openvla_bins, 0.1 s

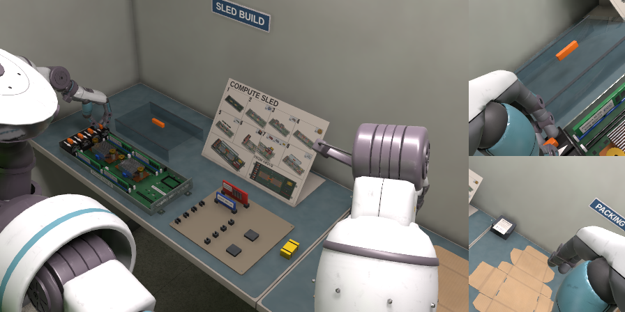R 252 117 854, -3 80 60, 67 -44 60, 119, tips 21 -14 152, 30 130 154, 6 130 155. L -506 -123 1913, 2 80 60, -81 37 -46, 5, tips 22 -45 152, 34 -73 154, 9 -68 154. Base. Camera 1133, 2 -80 -60

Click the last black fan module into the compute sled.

128 128 128 128 128 128 255 128 128 128 128 128 128 128 128 128 128 127 127 128 128 128 0 128 128 128 128 128 128 128 128 128 128 128 128
